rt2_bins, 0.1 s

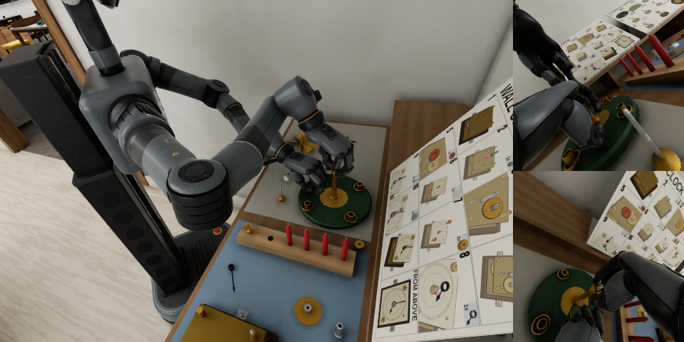R 500 -375 134, 0 0 -100, 45 -89 0, 17, tips 16 30 124, 25 65 125, 6 61 124, -13 42 56. L 461 -353 38, 23 -52 -82, -34 75 -57, 8, tips 17 -28 106, 25 -61 109, 6 -44 75, -13 -40 67. Base. Camera 166 -822 629, 20 73 -66, 92 -38 -14

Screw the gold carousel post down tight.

0 128 128 128 128 129 164 198 128 127 128 128 129 128 128 129 128 128 128 128 128 128 128 128 128 128 220 128 128 128 128 128 128 128 128 128 128 128 128 128 128 128
